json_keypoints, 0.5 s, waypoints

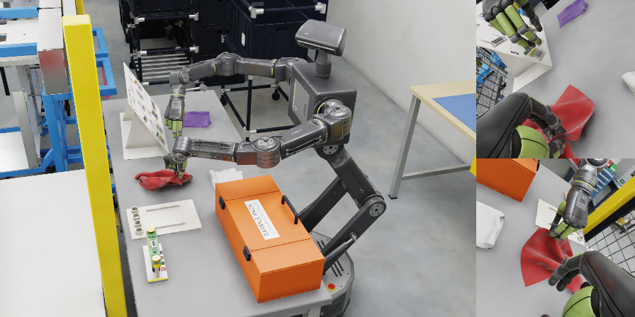R 571 -121 143, 0 0 -100, 34 94 0, 39, tips 15 20 124, 24 74 125, 6 74 126, -10 40 66, -21 39 59. L 605 87 75, 0 0 -100, -14 99 0, 0, tips 16 -44 122, 23 -58 124, 7 -56 124, -10 -43 56, -22 -42 51. Base. Camera 838 1737 1257, -23 -80 -55, -97 25 3
{"right": {"points": [570.8, -120.7, 262.7, 560.9, -148.8, 142.7, 581.0, -92.9, 142.6], "thumb": [14.8, 19.6, 124.3], "index": [23.7, 73.8, 125.2], "middle": [6.4, 74.1, 125.6], "ring": [-9.8, 40.2, 65.7], "little": [-20.7, 38.9, 59.4]}, "left": {"points": [605.1, 87.2, 194.6, 603.2, 96.7, 74.5, 606.1, 76.9, 74.6], "thumb": [15.9, -44.0, 122.0], "index": [22.8, -57.8, 124.4], "middle": [6.6, -56.4, 123.8], "ring": [-10.0, -42.7, 55.7], "little": [-21.7, -41.7, 51.2]}, "base": [0.0, 0.0, 0.000]}

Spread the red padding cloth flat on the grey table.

{"right": {"points": [570.0, -120.9, 263.1, 560.1, -148.2, 142.9, 581.2, -92.3, 143.3], "thumb": [15.0, 19.3, 124.3], "index": [23.9, 73.8, 125.2], "middle": [6.4, 74.7, 125.2], "ring": [-9.8, 40.2, 65.3], "little": [-20.5, 39.1, 59.4]}, "left": {"points": [602.5, 94.5, 216.8, 600.4, 104.0, 96.7, 603.2, 84.2, 96.8], "thumb": [17.7, -58.0, 115.9], "index": [21.7, -50.7, 122.1], "middle": [6.0, -49.8, 120.7], "ring": [-10.6, -42.3, 55.9], "little": [-20.8, -41.1, 51.4]}, "base": [0.0, 0.3, 0.000]}
